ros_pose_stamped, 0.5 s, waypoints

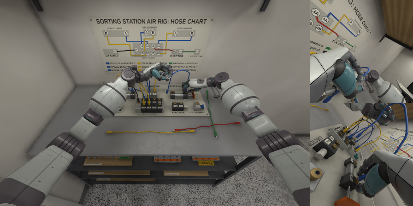R 853 -246 73, 47 29 -83, 10 92 38, 22, tips 22 36 153, 33 79 154, 9 78 154. L 732 -102 277, -33 -92 -20, -90 37 -21, 0, tips 24 -48 134, 28 -66 136, 9 -56 79. Base. Head 0 45. Camera 117 0 666, 71 0 -71, 0 -100 0
right_pose: {position: {x: 0.8532, y: -0.2464, z: 0.0728}, orientation: {x: 0.094, y: 0.953, z: 0.174, w: 0.230}}
right_gripper: {position: 0.0223}
right_thumb: {thumb_x: 0.0218, thumb_y: 0.0358, thumb_z: 0.1533}
right_index: {index_x: 0.0333, index_y: 0.0788, index_z: 0.1541}
right_middle: {middle_x: 0.0088, middle_y: 0.0782, middle_z: 0.1544}
left_pose: {position: {x: 0.7321, y: -0.1022, z: 0.2766}, orientation: {x: 0.375, y: -0.678, z: 0.417, w: 0.476}}
left_gripper: {position: 0.0000}
left_thumb: {thumb_x: 0.0241, thumb_y: -0.0477, thumb_z: 0.1341}
left_index: {index_x: 0.0277, index_y: -0.0656, index_z: 0.1360}
left_middle: {middle_x: 0.0089, middle_y: -0.0557, middle_z: 0.0786}
base: {forward: 0.0000, left: 0.0000, turn_left: 0.000}
head: {pan: -0.001, tilt: 0.785}

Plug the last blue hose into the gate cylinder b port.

right_pose: {position: {x: 0.8555, y: -0.2430, z: 0.0958}, orientation: {x: 0.083, y: 0.972, z: 0.098, w: 0.199}}
right_gripper: {position: 0.0203}
right_thumb: {thumb_x: 0.0218, thumb_y: 0.0373, thumb_z: 0.1536}
right_index: {index_x: 0.0333, index_y: 0.0779, index_z: 0.1542}
right_middle: {middle_x: 0.0084, middle_y: 0.0784, middle_z: 0.1545}
left_pose: {position: {x: 0.7324, y: -0.1025, z: 0.2754}, orientation: {x: 0.374, y: -0.678, z: 0.417, w: 0.477}}
left_thumb: {thumb_x: 0.0282, thumb_y: -0.0708, thumb_z: 0.1198}
left_index: {index_x: 0.0326, index_y: -0.0440, index_z: 0.1204}
left_middle: {middle_x: 0.0089, middle_y: -0.0550, middle_z: 0.0790}
base: {forward: 0.0001, left: 0.0000, turn_left: 0.000}
